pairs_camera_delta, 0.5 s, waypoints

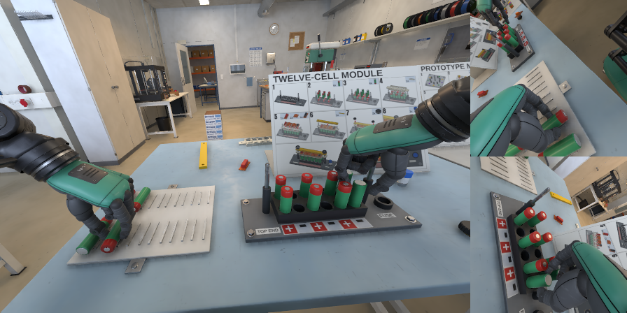R 228 51 308, 22 78 59, -72 -28 64, 13, tips 15 27 124, 15 67 126, 6 43 72, -10 41 63, -22 40 57. L -220 139 308, -3 90 44, -100 0 -6, 5, tips 18 -32 124, 16 -61 125, 6 -44 66, -9 -41 58, -21 -40 53. Base. Head 9 4. Camera 269, -6 -90 -43

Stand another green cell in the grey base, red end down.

R: position x=-5 y=-27 z=-13 rotation rx=-0.6 ry=-1.1 rz=+0.0 grip=+1 thumb thumb_x=+0 thumb_y=+1 thumb_z=+0 index index_x=+0 index_y=+0 index_z=+0 middle middle_x=+0 middle_y=+1 middle_z=+2 ring ring_x=+0 ring_y=+0 ring_z=+3 little little_x=+1 little_y=+0 little_z=+2 | L: position x=+11 y=-23 z=-13 rotation rx=+2.0 ry=+0.8 rz=+0.5 grip=-5 thumb thumb_x=+3 thumb_y=-29 thumb_z=-12 index index_x=+4 index_y=+26 index_z=-12 middle middle_x=+0 middle_y=-1 middle_z=-4 ring ring_x=-1 ring_y=-1 ring_z=-1 little little_x=+0 little_y=-1 little_z=-1 | head pan=-0.1 tilt=+0.1
